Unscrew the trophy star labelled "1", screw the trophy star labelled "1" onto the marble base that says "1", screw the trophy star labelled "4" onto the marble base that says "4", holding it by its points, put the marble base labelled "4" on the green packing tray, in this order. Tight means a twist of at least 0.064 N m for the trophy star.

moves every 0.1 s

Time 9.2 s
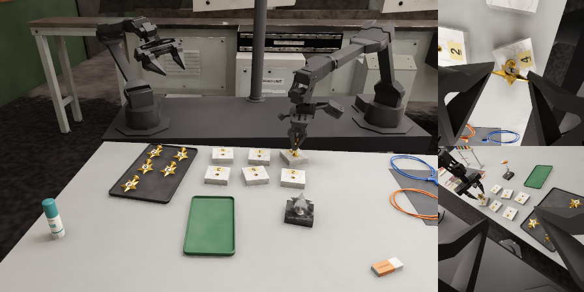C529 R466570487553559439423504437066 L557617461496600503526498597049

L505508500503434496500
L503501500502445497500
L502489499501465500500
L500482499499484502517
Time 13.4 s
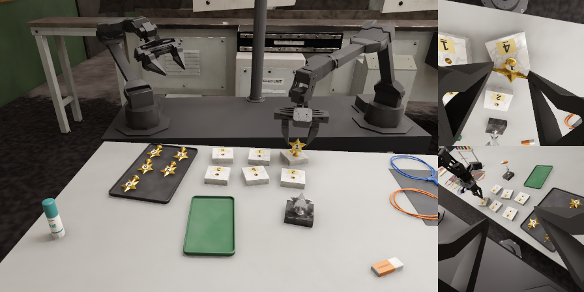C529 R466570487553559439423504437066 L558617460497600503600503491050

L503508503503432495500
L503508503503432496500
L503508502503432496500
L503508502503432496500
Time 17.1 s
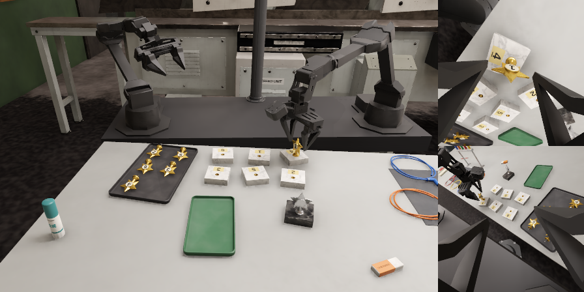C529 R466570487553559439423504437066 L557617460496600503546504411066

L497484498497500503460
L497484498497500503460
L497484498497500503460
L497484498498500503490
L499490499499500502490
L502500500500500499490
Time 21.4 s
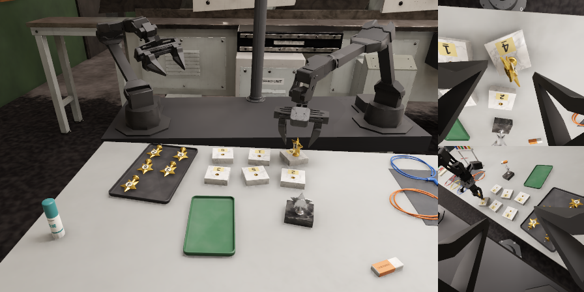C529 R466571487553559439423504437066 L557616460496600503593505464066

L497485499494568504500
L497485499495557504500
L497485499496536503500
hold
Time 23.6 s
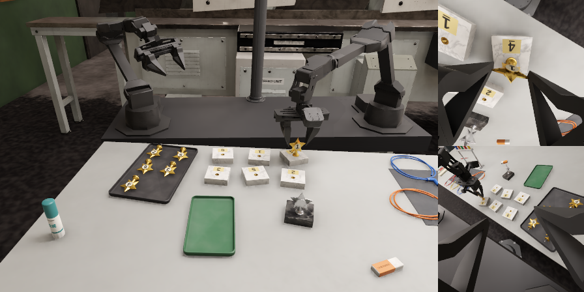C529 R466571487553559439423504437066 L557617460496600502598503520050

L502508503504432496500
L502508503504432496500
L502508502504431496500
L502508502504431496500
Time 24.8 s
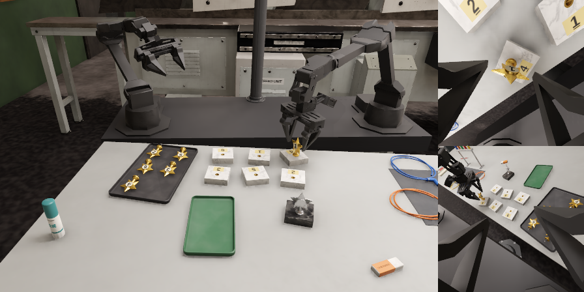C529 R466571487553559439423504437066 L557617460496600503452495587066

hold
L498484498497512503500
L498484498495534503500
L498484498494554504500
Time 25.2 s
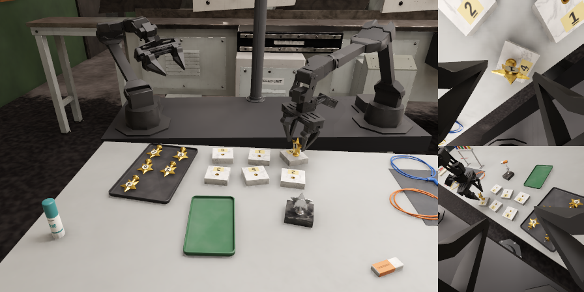C529 R466571487553559439423504437066 L557617460496600503463496593066

L498485498494565504500
L497485498494568504500
L497485499494568504500
L497485499494568504500
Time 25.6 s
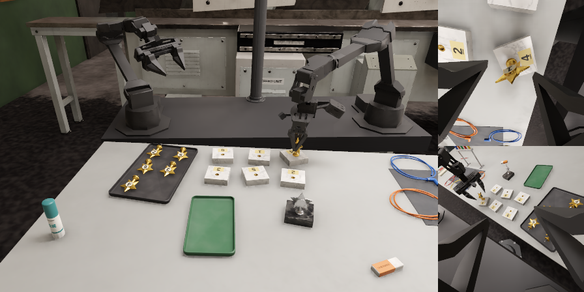C529 R466571487553559439423504437066 L557617460496600503527499596066

L497485499494568504500
L497485498494568504500
L497485498494568504500
L497485498494568504500
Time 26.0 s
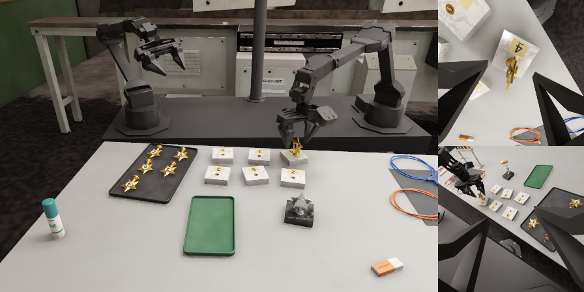C529 R466571487553559439423504437066 L557617460496600503587503549066

L497485498494569504500
L497485498494568504500
L497485498494568504500
L497485498494568504500
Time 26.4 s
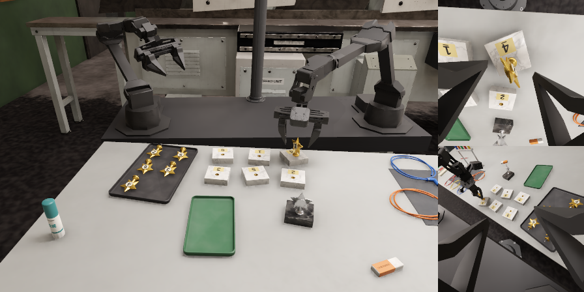C529 R466571487553559439423504437066 L557617460495600503596505473066

L496485499494568504500
L496485499494557503500
L496485499495536503500
hold
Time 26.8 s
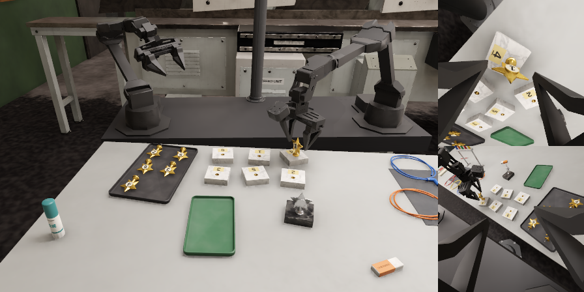C529 R466571487553559439423504437066 L557617460496600502551504414066

hold
L497485498
L497485498498501503500
hold
hold
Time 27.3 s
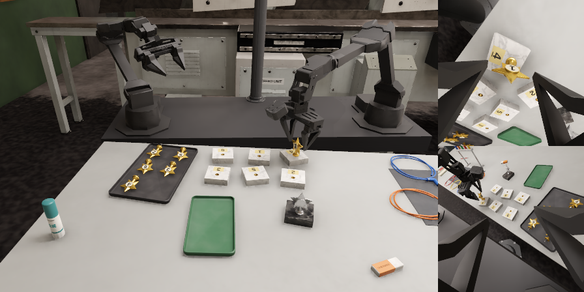C529 R466571487553559439423504437066 L557617460496600502547504412066

L497485498498500503460
L497485498498500503460
L497485498498500503460
L497485498498500503490
L499491499499500501490
L502501501500500499490
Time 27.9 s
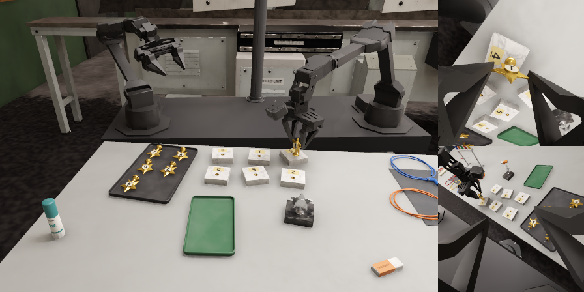C529 R466571487553559439423504437066 L557617460496600502547504412049

L503506502502488497500
L503507502502466497500
L503507502503446496500
L503507502503436496500
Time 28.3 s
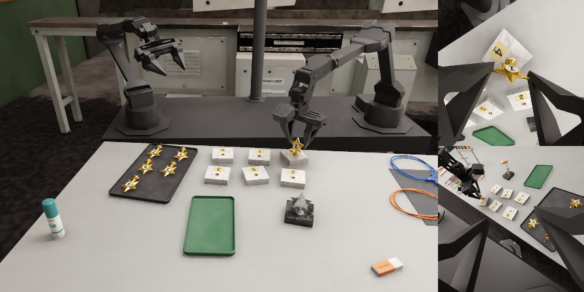C529 R466571487553559439423504437066 L557617460496600502577504437049

L503507501504433496500
L503507501503432497500
L503507501503431497500
L503507501503431497500
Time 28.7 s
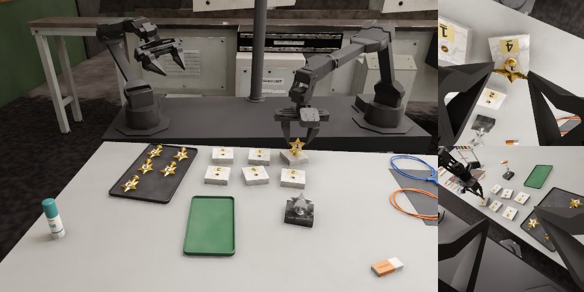C529 R466571487553559439423504437066 L558617460497600502600503509049

L503507501503431497500
L503507502503432497500
L503507502503432497500
L503507501503432497500
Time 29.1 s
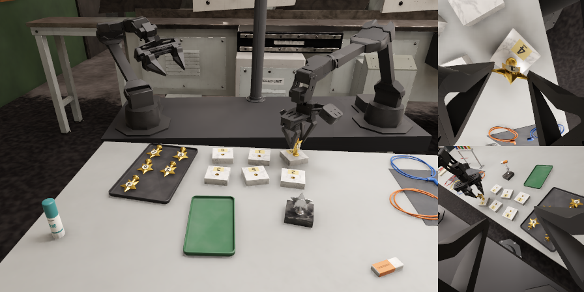C529 R466571487553559439423504437066 L558617460497600502564500577049

L502507501503431497500
L502507501503431497500
L502507501503431497500
L502507501503432497500
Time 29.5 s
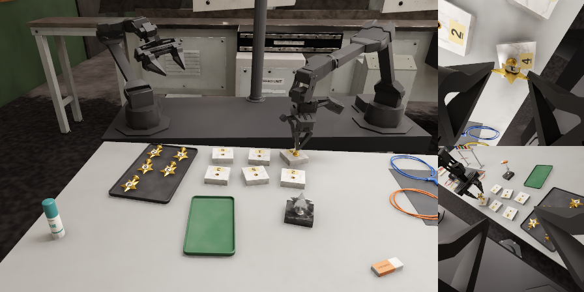C529 R466571487553559439423504437066 L558617460497600503490497599049

L500501500502444499500
L498491497500464502500
L497485496498483504517
L496485496
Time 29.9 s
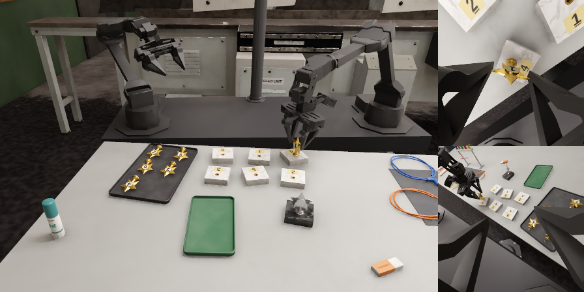C529 R466571487553559439423504437066 L558617460496600503453496588050

hold
hold
L497485497497512504500
L497485498496534504500
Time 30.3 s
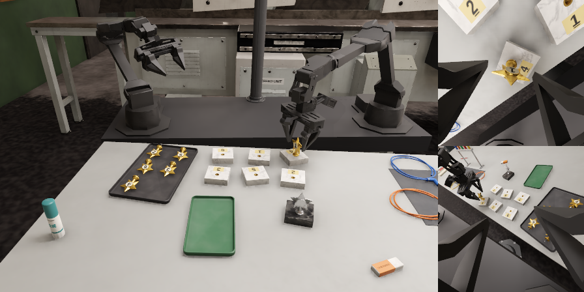C529 R466571487553559439423504437066 L557617460496600502454496589066

L497484498495554504500
L498484498494564504500
L498484498494567504500
L498484497494568504500
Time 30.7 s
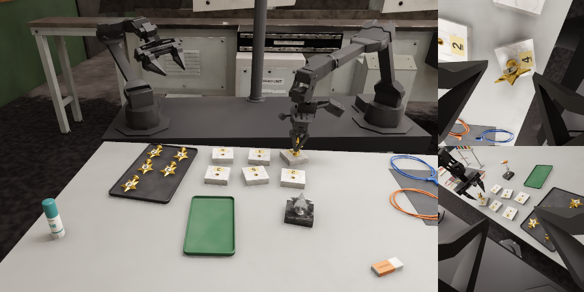C529 R466571487553559439423504437066 L557617460495600502528499596066

L498484497494568504500
L498484497494568504500
L498484498494568504500
L498484498494568504500
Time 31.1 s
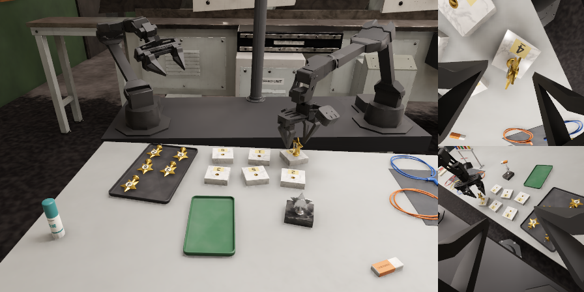C529 R466571487553559439423504437066 L557617460495600502588503548066

L498484498494568503500
L498484498494568503500
L498484497494568504500
L497484497494568504500
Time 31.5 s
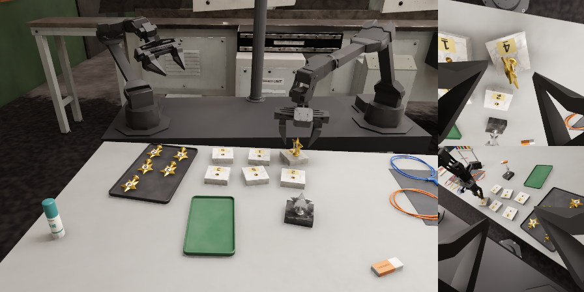C529 R466571487553559439423504437066 L557617460496600503596505472066

L497484497494568504500
L497484498493568504500
L497484498494556504500
L497484498495536504500
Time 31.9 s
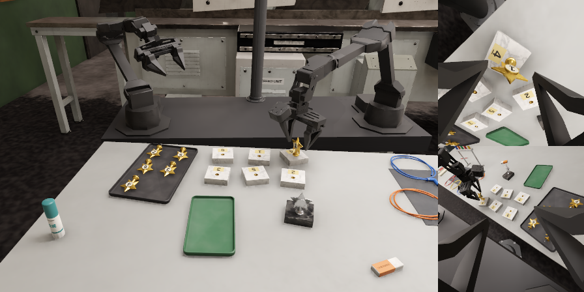C529 R466571487553559439423504437066 L557617460496600502554504416066

hold
hold
hold
hold
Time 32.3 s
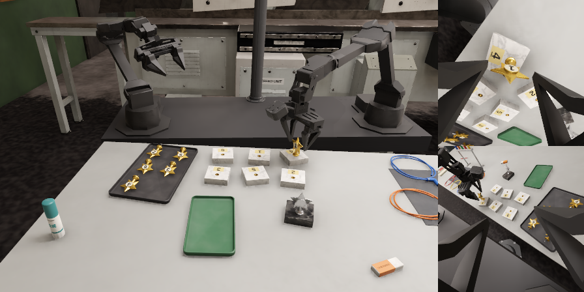C529 R466571487553559439423504437066 L557617460495600502547504412066

L498484498498500503460
L498484498498500503460
L498484498497500503460
L498484498497500503490
L500490500498500501490
L503501502500500499490
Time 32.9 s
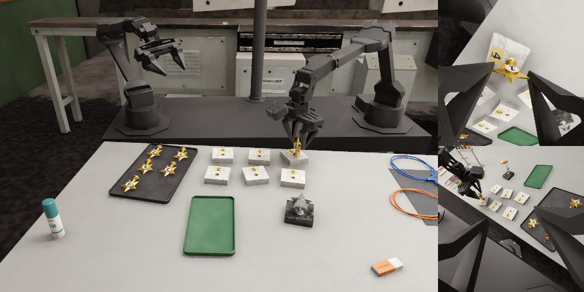C529 R466571487553559439423504437066 L557617460496600502547504412049

L504506503502488497500
L504507504503466497500
L503507504504446496500
L503507504504435496500
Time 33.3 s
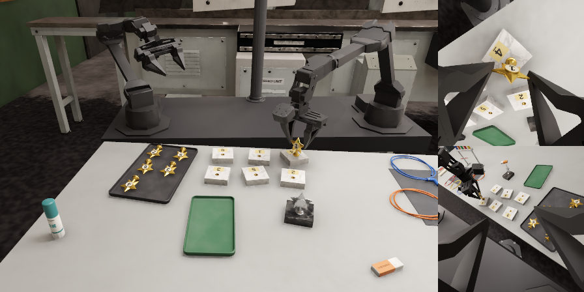C529 R466571487553559439423504437066 L558617460496600502577504436049

L503507504504432496500
L502507504504432496500
L502507504504432496500
L502507504504432496500
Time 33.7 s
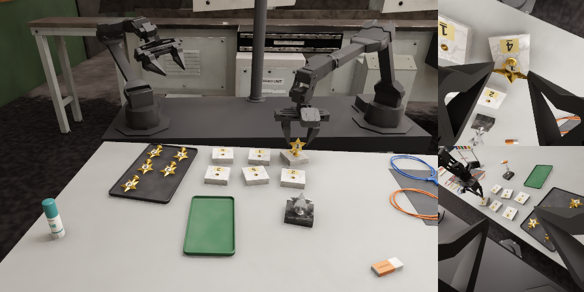C529 R466571487553559439423504437066 L558617460496600502599503510049

L501507504504432497500
L501507504504432497500
L501507504504431497500
L501507504504431497500
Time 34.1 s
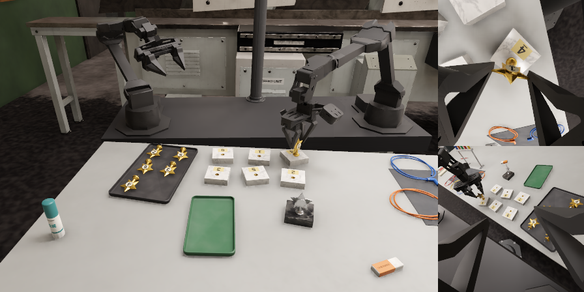C529 R466571487553559439423504437066 L558617460497600502563501577049

L500507504504431497500
L500507503504432497500
L501507503504431497500
L501507503504432497500
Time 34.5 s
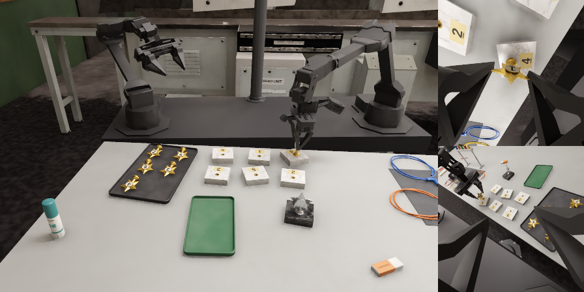C529 R466571487553559439423504437066 L558617460497600503490497599049

L499501501502443499500
L496490499500464502500
L494485498498483504518
L494484498
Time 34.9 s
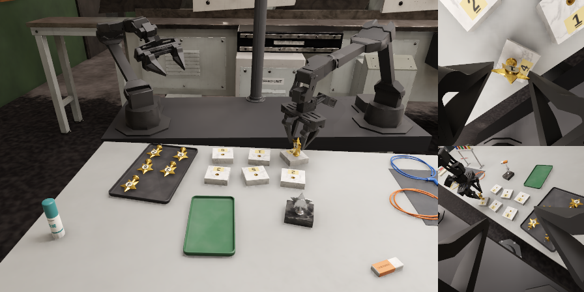C529 R466571487553559439423504437066 L558617460496600502451496587064

hold
L495484498
L495484498497512504500
L495484498496534504500
